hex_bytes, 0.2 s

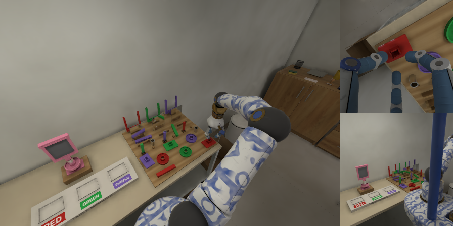R 247 654 576, -1 100 -1, -91 -1 41, 36, tips 0 -25 146, 22 13 147, -22 13 146. Base. Camera 1618, 0 65 76, 100 0 0

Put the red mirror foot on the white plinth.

79C84289E7FA7F4850BF4800800800800800800800800800800800800
